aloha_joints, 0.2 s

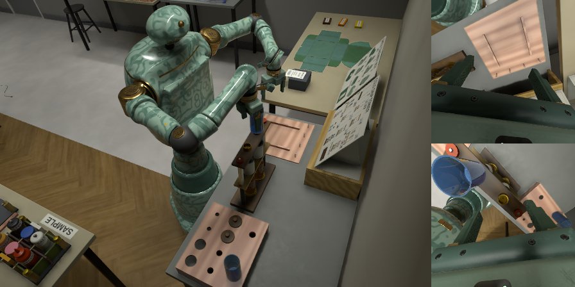R joints 94 19 -71 100 -137 133 148, 429 -44 462, 2 6 -100, 90 -44 0, 80. L joints 65 80 -73 130 110 -102 -128, 329 347 296, 0 0 -100, 49 87 0, 100. Torso joints 398. Base. Camera 866 -772 1234, -46 53 -72, 82 56 -11
[1.133, 1.404, -1.266, 2.268, 1.926, -1.773, -2.238, 0.91, 1.640, 0.340, -1.242, 1.742, -2.392, 2.321, 2.577, 0.73, 0.398, 0.000, 0.000, 0.000]

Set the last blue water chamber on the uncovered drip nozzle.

[1.133, 1.404, -1.267, 2.268, 1.926, -1.775, -2.236, 0.91, 1.562, 0.485, -1.229, 1.815, -2.405, 2.253, 2.554, 0.73, 0.398, 0.000, 0.000, 0.000]
